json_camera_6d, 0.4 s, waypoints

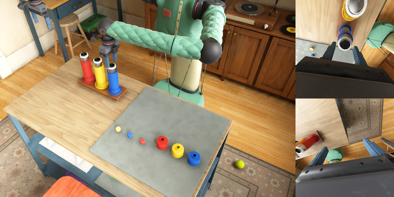R -615 -438 1510, 1 71 71, -80 -42 43, 110. L -197 -195 1393, 1 71 70, 53 -60 60, 53. Base. Camera 1080, -1 -71 -71
{"right": {"position": [-0.615, -0.438, 1.510], "rotation": [-0.600, 0.570, -0.562, -0.800, -0.418, 0.430], "gripper": 0.110}, "left": {"position": [-0.197, -0.195, 1.393], "rotation": [-0.850, -0.364, 0.381, 0.526, -0.602, 0.600], "gripper": 0.053}, "base": [0.000, 0.000, 0.000]}

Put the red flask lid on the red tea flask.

{"right": {"position": [-0.615, -0.438, 1.510], "rotation": [-0.600, 0.570, -0.562, -0.800, -0.420, 0.428], "gripper": 0.110}, "left": {"position": [-0.150, -0.156, 1.337], "rotation": [-0.851, -0.360, 0.383, 0.525, -0.604, 0.599], "gripper": 0.075}, "base": [0.000, 0.000, -0.001]}
